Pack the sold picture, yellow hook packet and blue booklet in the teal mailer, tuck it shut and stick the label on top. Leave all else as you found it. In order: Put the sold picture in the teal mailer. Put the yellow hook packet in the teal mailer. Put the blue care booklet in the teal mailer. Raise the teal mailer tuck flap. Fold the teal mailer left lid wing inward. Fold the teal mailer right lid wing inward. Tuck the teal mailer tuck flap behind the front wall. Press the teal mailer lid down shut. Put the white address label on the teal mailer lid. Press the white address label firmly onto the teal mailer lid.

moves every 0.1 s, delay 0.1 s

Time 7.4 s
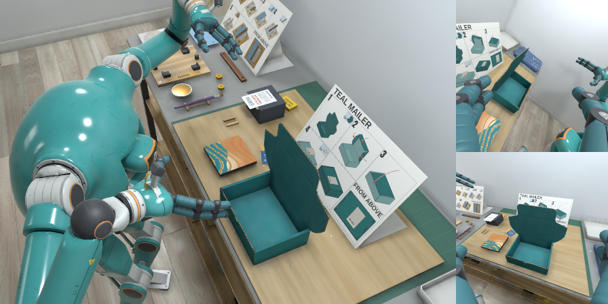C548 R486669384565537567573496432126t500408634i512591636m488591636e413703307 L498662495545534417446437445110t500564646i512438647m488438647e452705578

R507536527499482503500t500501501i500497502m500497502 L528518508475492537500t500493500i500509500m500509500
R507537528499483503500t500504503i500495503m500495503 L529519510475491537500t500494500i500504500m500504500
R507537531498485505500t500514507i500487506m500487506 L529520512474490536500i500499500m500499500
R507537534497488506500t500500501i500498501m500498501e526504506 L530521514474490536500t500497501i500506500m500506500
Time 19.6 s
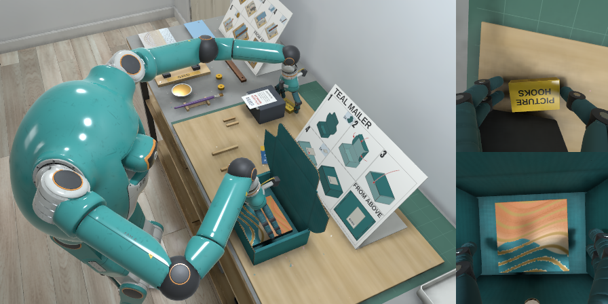C548 R527749420528595513541500409126t500414639i512584641m488585640e475708348 L561763560510599507555500417076t500547646i512454647m488453647e480702558

R494463471e491476477 L501501495499499502500t500496500i500504500m500504500
R494475458e482483469 Lt500508500i500499500m500505500
R494482451 Lm500505500
R494486449 Lt500500499i500500499m500500499
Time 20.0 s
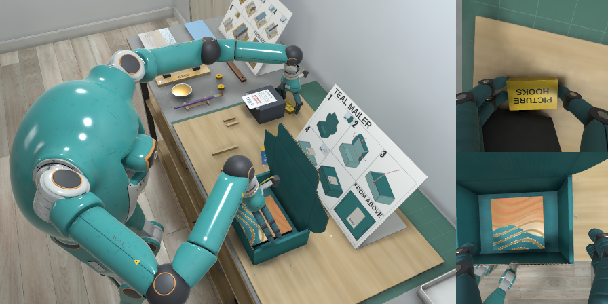C548 R524734403528595513541500409126t500414639i512584641m488585640e468698335 L561763559507600505556500417074t500549646i512457647m488459647e482703556

R494486450499500500500 L500500500t500483498i500510499m500509499
R494487450 L500498501t500470495i500520497m500518497
R494488449 L502489502t500465491i500526495m500525495
R494487448 L505477502500501500500t500469492
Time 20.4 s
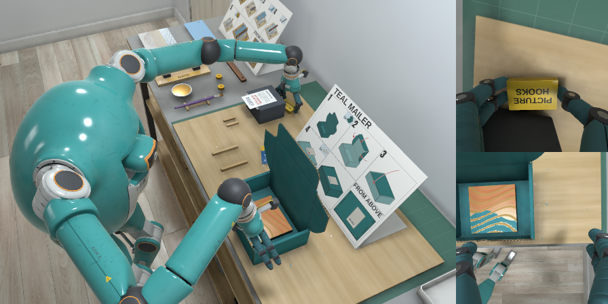C548 R522728384528595513541500409126t500414639i512584641m488585640e459694324 L561763559507600505556500417064t500541645i512459646m488461646e482703556

R494487449 L507465503500503500500t500470493i500526495m500525495
R494488451e468483482 L507458502500504500500t500474494i500524496m500523496e506477497
R496490460 L501457495500507500500t500476495i500522496m500521496e500477503
R497492472 L492462484500511500500t500477496i500520497m500520497
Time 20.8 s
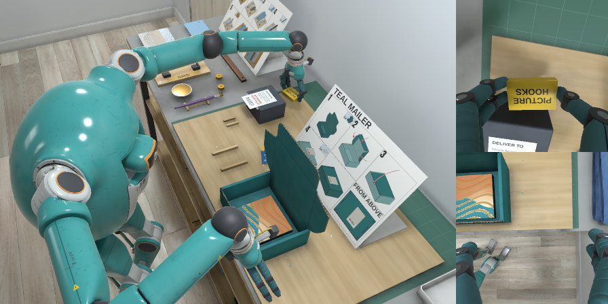C548 R519723362528595513541500409126t500414639i512584641m488585640e444688314 L563747559508600505552500415063t500541645i512460646m488461646e485696555

R498496485 L480476473500513500500t500479496i500519497m500519497
L470489463499515500500m500518497
L465497460499516501500i500518497
L464499459499516501500t500479497
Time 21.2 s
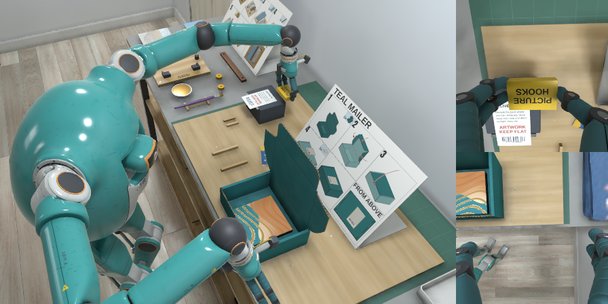C548 R518721356528595513541500409126t500414639i512584641m488585640e439685312 L554738546509600503533500406064t500541645i512460646m488461646e479691562

L465499458499515501500
L465499458499515501500
L465500458499516501500e493497506
L464499458499516501500
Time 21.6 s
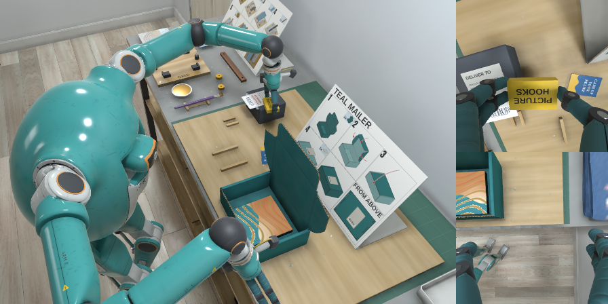C548 R518721357528595513541500409126t500414639i512584641m488585640e440685312 L537737526509600501507501400064t500542645i512460646m488462646e472691568

L465499458499516501500
L465500458499516501500
L465500458499516500500
L465499458499515500500
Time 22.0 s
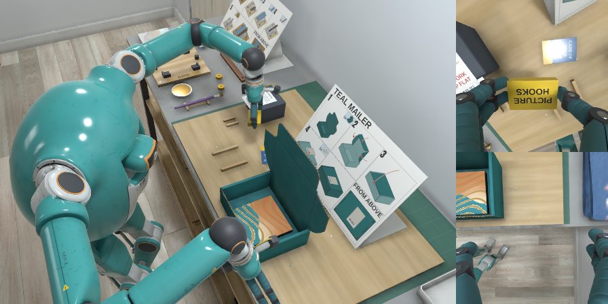C548 R518721357528595513541500409126t500414639i512584641m488585640e440685312 L521737507509600499482501402064t500542645i512460646m488462646e473692567

L466498457499515501500
L469499456500517501500
L475500453500518500500
L483501449499518500500
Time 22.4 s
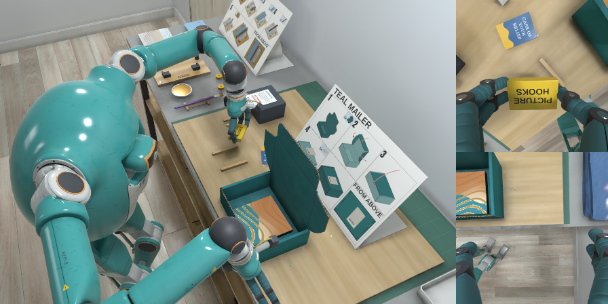C548 R518721357528595513541500409126t500414639i512584641m488585640e440685312 L509737490509600497461501408064t500542645i512460646m488462646e478695562

L494502448499517499500
L503503447499517499500e527500458
L510503448499518499500e525492458
L514502448499518499500e522495456
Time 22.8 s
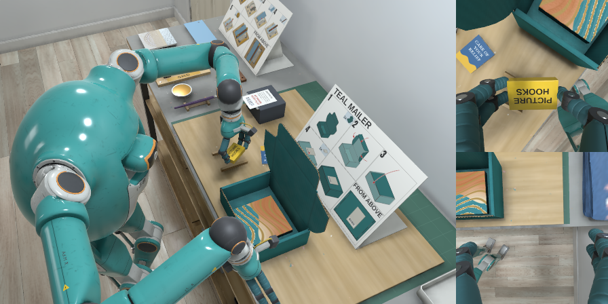C548 R518721357528595513541500409126t500414639i512584641m488585640e440685312 L508738467509599494438501421064t500542645i512460646m488462646e491699545

L516503449499518500500e518500453
L519500449500519500500
L521500451501519500500
L521500453501518501500
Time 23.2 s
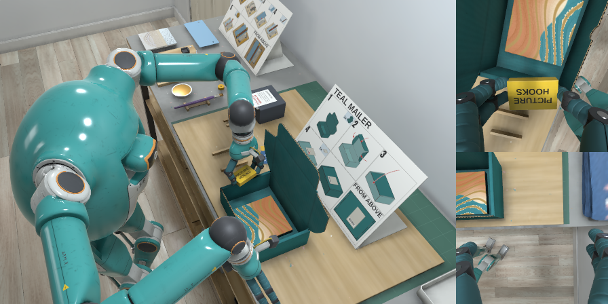C548 R518721357528595513541500409126t500414639i512584641m488585640e440685312 L515739445506599492419500442064t500542645i512460646m488462646e500697524

L518499462500515501500
L513500473500511500500
L507500486
hold
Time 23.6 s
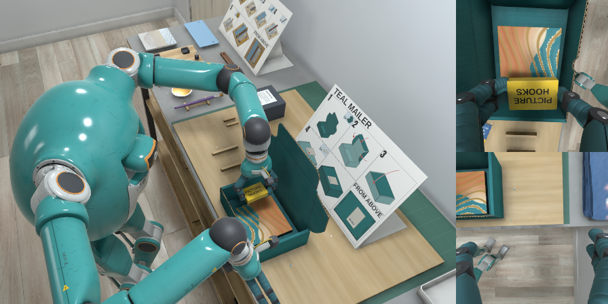C548 R518721356528595513541500409126t500414639i512584641m488585640e440685312 L522739430503600492409500459064t500542645i512460646m488462646e502695506

hold
hold
L501508501500501500500
L502517502500503500500
